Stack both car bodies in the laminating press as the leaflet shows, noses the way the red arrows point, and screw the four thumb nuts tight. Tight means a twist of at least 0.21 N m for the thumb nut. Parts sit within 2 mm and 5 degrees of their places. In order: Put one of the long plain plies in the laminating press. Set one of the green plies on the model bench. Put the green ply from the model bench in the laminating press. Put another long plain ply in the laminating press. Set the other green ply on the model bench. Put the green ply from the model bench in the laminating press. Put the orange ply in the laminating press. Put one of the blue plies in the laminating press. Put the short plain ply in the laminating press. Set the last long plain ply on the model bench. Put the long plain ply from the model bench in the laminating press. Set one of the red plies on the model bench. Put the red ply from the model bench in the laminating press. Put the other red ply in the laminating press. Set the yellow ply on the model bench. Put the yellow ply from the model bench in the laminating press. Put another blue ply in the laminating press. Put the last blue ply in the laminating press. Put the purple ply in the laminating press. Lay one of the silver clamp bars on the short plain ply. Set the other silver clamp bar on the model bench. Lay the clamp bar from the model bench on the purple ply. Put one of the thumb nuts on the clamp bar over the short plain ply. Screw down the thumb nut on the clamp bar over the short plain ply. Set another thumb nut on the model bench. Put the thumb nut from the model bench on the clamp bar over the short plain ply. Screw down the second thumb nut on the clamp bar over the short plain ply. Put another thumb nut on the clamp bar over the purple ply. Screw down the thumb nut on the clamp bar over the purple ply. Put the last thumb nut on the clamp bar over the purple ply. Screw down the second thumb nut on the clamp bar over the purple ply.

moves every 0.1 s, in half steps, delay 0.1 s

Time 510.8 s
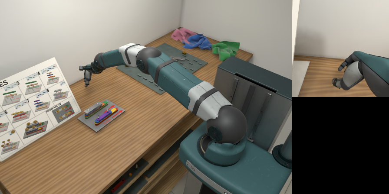C540 R427709526467594490471500596019t515523624i516571625m506543574e508623445

B488500499
B475500497
B461500496
B451500495
B443500494
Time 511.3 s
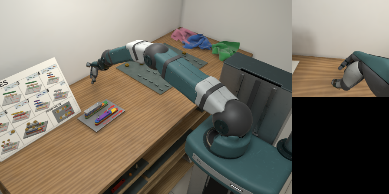C540 R436709536467594491472500596021t515522624i516572626m506543574e515623452

B437500493
B435501493
B436501493
B440500495
B447500497
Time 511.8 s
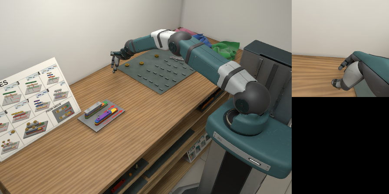C540 R464709565467594491474500597021t515522624i516572626m506543574e543623481

B457500496
B469500496
B482500498
B494500497
B500500489
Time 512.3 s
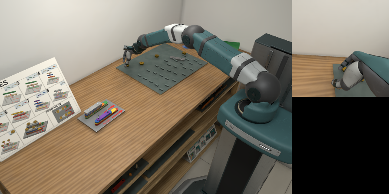C540 R476709577467594492475500597021t515522624i516572626m506543574e553623492

B501500474
R504500504 B500500459
B500500447
R502500500 B500500437
R502498500500500500500 B500500429
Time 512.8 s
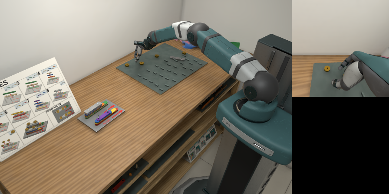C540 R499709597466594497491500600021t515522624i516572626m506543574e563623501

B500500425
B500500424
B500500426
B500500431
B500500438
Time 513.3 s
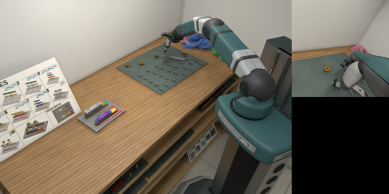C540 R547709623467594506518500598021t515522624i516572626m506543574e582623513

R500500500 B500500449
B500500462
R497500499 B500500477
B500500490
R497500499
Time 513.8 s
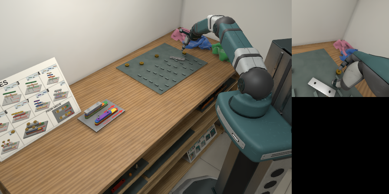C540 R569709630467594510529500596021t515522624i516572626m506543574e591623517

hold
hold
R499502498
R493514490
R489528481500498500500
R483542473
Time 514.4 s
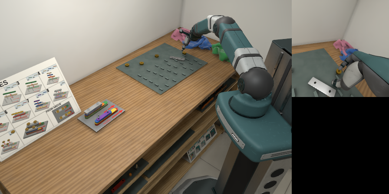C540 R569710629467594510529500596021t515522624i516572626m506543574e591623517

R482550471500498500500
R485550476500498500500
R491544486
R497536495
R502528499
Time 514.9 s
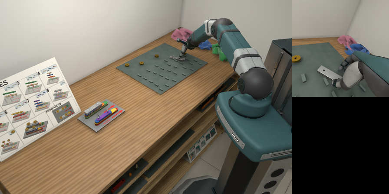C540 R565723623467594509527500596021t515522624i516572626m506543574e589626517

R502518499
hold
hold
R500500500
Rt500504500i500495500
hold
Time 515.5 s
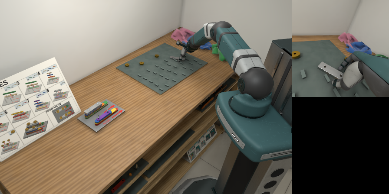C540 R565726623467594509527500596021t515522624i516572626m506543574e589628517

Rt500504501i500495500
Rt500504501i500494500
Rt500504500i500495500
Rt500506500i500494500
Rt500502499i500498499
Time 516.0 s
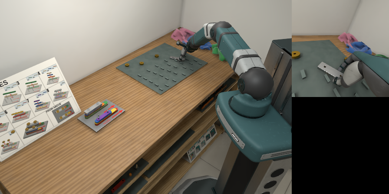C540 R565726623467594509527500596011t515528625i516564626m506543574e589628517

Rt501513496i502487496m500500498
Rt502524491i504476490m500500497
Rt503531487i505470486m500500497
Rt503530488m500500497
Rm500500497
Rm500500497
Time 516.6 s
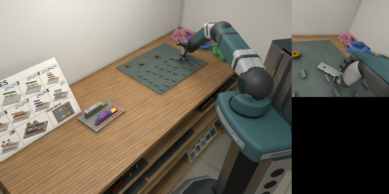C540 R565726623467594509527500596008t515530624i516563625m506544571e589628517

Rm500500497
hold
R500498500m500500497
R500488500
R499474498t504529488m500500497
R498450496
R495432489
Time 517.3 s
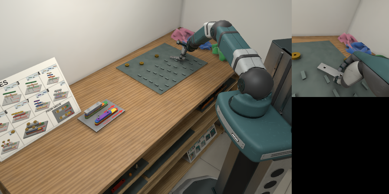C540 R565724623467594509527500596008t515530624i516563625m506544565e589626517

R483436459500496500500m500501499
R471454427500492500500
R461470406500490500500
R458478398498490501500
R457482397497490499500
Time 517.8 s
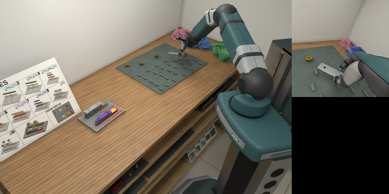C540 R560711610466594509523499597008t515531624i516563625m506545563e587605511

R455482397497488499500
R454482396500488500500
R454484396500488500500
R454484396497486499500
R454484396497486499500
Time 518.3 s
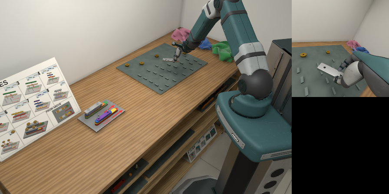C540 R548705581466594505512499599008t515531624i516563625m506545563e581585498

R453482394498484501500
R453482394498484501500
R452484396498484501500
R452488396498482501500
R451492395500480500500
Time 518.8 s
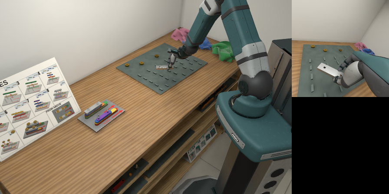C540 R538701557465594501500499600008t515531624i516563625m506545563e577576488

R451494395500480500500
R452500392498478501500
R452504392497478499500t505529488
R451508395498476501500
R451510395498476501500
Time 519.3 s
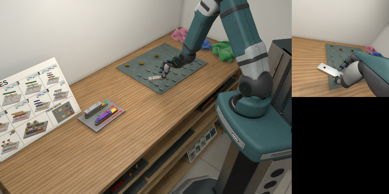C540 R525701527467594494480500598008t515531624i516563625m506545563e570570476

R451512395498476501500
R453512394498474501500
R452514392500472500500
R452514392500472500500
R452514392498472501500
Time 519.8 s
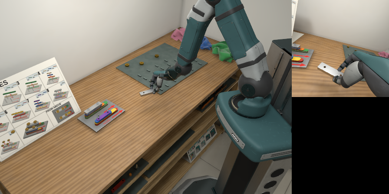C540 R514704501469594486458499591008t516530624i516563625m506545563e561570468

R452514392498472501500
R452514392498470501500
R452514392498470501500
R453512394498470501500
R457512401498472501500
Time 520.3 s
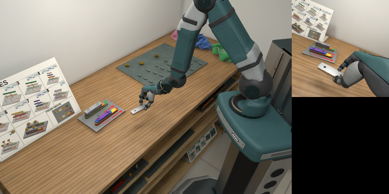C540 R502707474474594478437500577008t516530624i516563625m506545563e551573457

R466510417498476501500
R473508436498482501500
R482504462
hold
hold
